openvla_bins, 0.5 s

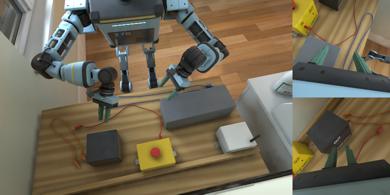R -200 100 844, -16 95 28, -87 -27 41, 25. L 90 -29 843, -50 63 60, -38 -78 49, 72. Base. Camera 869, -6 -51 -86

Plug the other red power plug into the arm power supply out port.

39 133 152 139 144 184 106 128 128 128 128 128 128 167 128 128 128
